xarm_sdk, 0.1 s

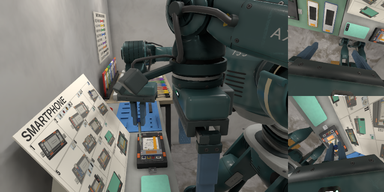R 391 19 964, 0 0 -100, 96 -28 0, 13. L 300 315 1051, 0 0 -100, 0 -100 0, 110. Base. Camera 368 562 1248, 1 -94 -35, -100 1 -5
right.set_servo_cartesian([390.6, 19.2, 964.4, -179.9, 0.0, 74.0])
right.set_gripper_position(98)
left.set_servo_cartesian([300.5, 315.1, 1051.1, 180.0, 0.0, 0.0])
left.set_gripper_position(850)
base.move(0.0, 0.0, 0.0)

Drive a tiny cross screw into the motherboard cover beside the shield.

right.set_servo_cartesian([390.1, 19.8, 963.5, -179.9, 0.0, 74.0])
right.set_gripper_position(1)
left.set_servo_cartesian([300.6, 315.2, 1051.0, 180.0, 0.0, 0.0])
